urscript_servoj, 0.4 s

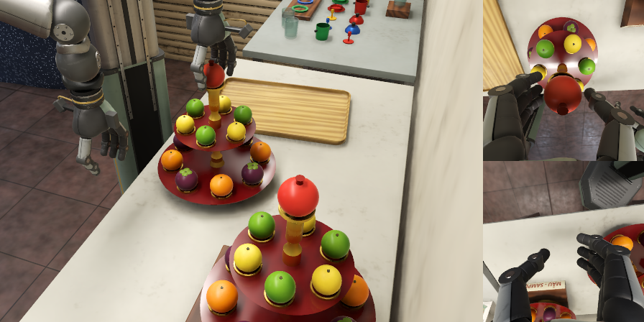R joints 99 55 -123 120 -65 -8 28, 419 -285 984, -1 0 -100, -54 84 1, 44, tips 0 -31 145, 23 29 146, 0 30 146, -23 29 146. L joints 110 10 -109 111 -69 12 -51, 425 -7 1104, 1 0 -100, 47 -88 0, 68, tips 0 43 145, 23 -41 147, 0 -42 147, -23 -42 146. Torso joints 886. Base. Camera 1198 -473 1585, -63 45 -63, 58 82 0
servoj([1.7230, 0.9620, -2.1419, 2.0878, -1.1370, -0.1345, 0.4967]) # right
rq_move(167) # right
set_thumb([0.000, -0.031, 0.145]) # right
set_index([0.023, 0.029, 0.146]) # right
set_middle([0.000, 0.030, 0.146]) # right
set_ring([-0.023, 0.029, 0.146]) # right
servoj([1.9117, 0.1663, -1.8998, 1.9449, -1.1998, 0.2079, -0.8939]) # left
rq_move(118) # left
set_thumb([0.000, 0.043, 0.145]) # left
set_index([0.023, -0.041, 0.147]) # left
set_middle([0.000, -0.042, 0.147]) # left
set_ring([-0.023, -0.042, 0.146]) # left
set_torso([0.886])
set_base([0.000, 0.000, 0.0000])

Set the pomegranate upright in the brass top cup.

servoj([1.7233, 0.9626, -2.1420, 2.0894, -1.1372, -0.1354, 0.4977]) # right
rq_move(166) # right
set_middle([0.000, 0.031, 0.146]) # right
servoj([1.9480, 0.1823, -1.8687, 1.9598, -1.2228, 0.2496, -0.8898]) # left
set_thumb([0.000, 0.044, 0.145]) # left
set_ring([-0.023, -0.042, 0.147]) # left
set_base([0.000, 0.000, 0.0003])
